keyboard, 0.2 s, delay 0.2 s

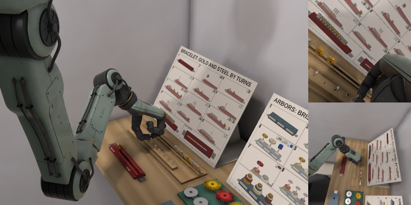R -21 703 1116, 8 99 -14, 92 -2 40, 0, tips 22 45 128, 25 66 130, 8 53 78, -14 50 70. Camera 756, -1 45 89, 100 2 0

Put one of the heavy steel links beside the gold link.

> a35 f5 s6 k4 l2
